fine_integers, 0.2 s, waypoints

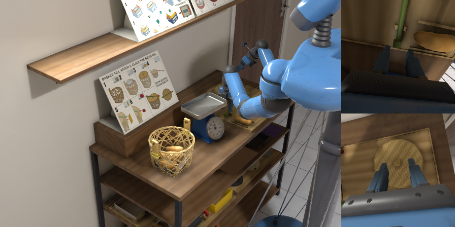R 657 -465 981, 59 0 -81, 0 -100 0, 45. L 549 -183 880, 3 -2 -100, -100 -1 -3, 36. Base. Camera -560 1600 2140, 55 -65 -53, -76 -65 0
65718,-46480,98060,29856,57,9708,4474,54879,-18279,88045,-22248,22043,-570,3551,0,0,0

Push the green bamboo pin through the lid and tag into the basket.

65704,-46492,98051,29863,59,9709,4474,55327,-18035,87828,-22351,22046,36,3551,2,-16,-2
